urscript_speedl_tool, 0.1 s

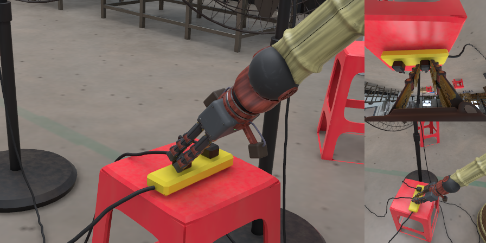R 28 437 906, -46 76 47, -71 1 -71, 29. Camera 962, 2 38 93, 100 -5 0

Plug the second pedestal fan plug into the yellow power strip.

speedl(in_tool([0.000, 0.000, 0.000, 0.00, 0.00, 0.00]), a=5)
rq_move(255)
